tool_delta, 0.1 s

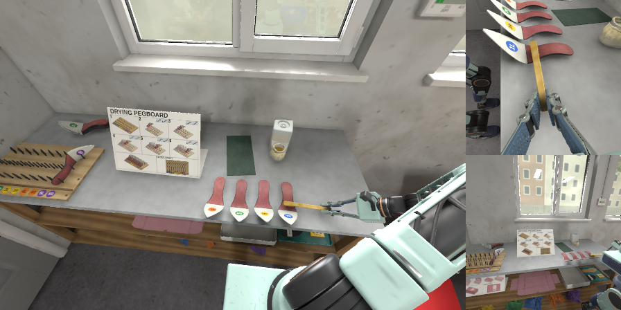R 381 725 345, -64 70 31, 13 -29 95, 13. Base. Head 6 49. Camera 757, 0 75 66, 100 0 0

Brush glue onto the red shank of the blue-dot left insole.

R503498499507500507496 B500500500 E499500
